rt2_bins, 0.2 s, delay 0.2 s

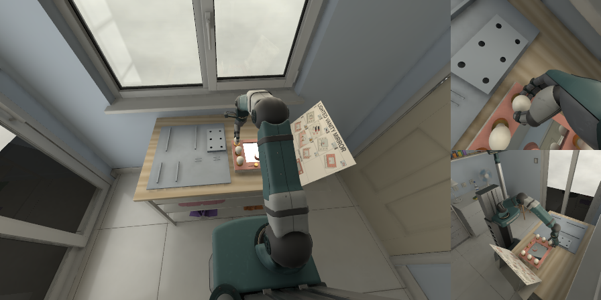R 628 39 841, -60 7 -80, 79 -9 -60, 33, tips 15 23 124, 24 70 125, 6 71 125. Base. Head -5 52. Camera 15 166 1528, 61 -6 -79, -9 -100 0

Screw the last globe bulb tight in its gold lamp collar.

0 127 127 128 128 128 71 210 129 134 124 128 125 127 127 125 126 128 128 128 128 128
